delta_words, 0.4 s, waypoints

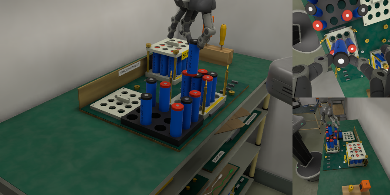R 171 341 1101, -2 100 3, -56 -4 82, 30, tips 0 -28 175, 30 94 176, 0 25 177, -30 102 174. Base. Camera 623, 1 45 89, 100 -2 0

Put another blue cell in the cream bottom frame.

R right 1 down 74 ccw 1 close 15t500526490i500500500m500460481r500506496 B500500500
